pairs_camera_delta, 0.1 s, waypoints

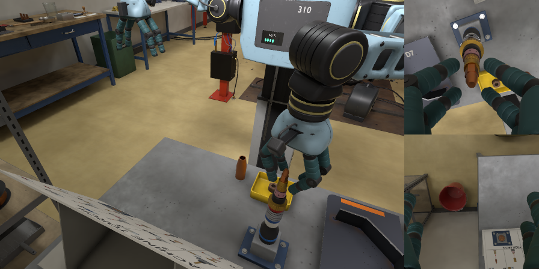R -184 -261 707, 1 81 59, 88 28 -39, 112, tips 19 -66 131, 19 66 131, -19 66 131, -19 -66 131. L 157 75 429, 1 81 59, -69 -42 58, 24, tips 19 20 131, 19 -20 131, -19 -19 131, -19 19 131. Base. Camera 554, 0 -81 -59

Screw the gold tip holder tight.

R: position x=+0 y=+0 z=+0 rotation rx=+0.0 ry=+0.0 rz=+0.1 thumb thumb_x=+0 thumb_y=+0 thumb_z=+0 index index_x=+0 index_y=+0 index_z=+0 middle middle_x=+0 middle_y=+0 middle_z=+0 ring ring_x=+0 ring_y=+0 ring_z=+0 | L: position x=-14 y=-4 z=+5 rotation rx=-0.2 ry=-41.9 rz=-30.9 grip=+1 thumb thumb_x=+0 thumb_y=+0 thumb_z=+0 index index_x=+0 index_y=-1 index_z=+0 middle middle_x=+0 middle_y=-1 middle_z=+0 ring ring_x=+0 ring_y=+1 ring_z=+0 | base forward=+0 left=+0 turn_left=+0.0
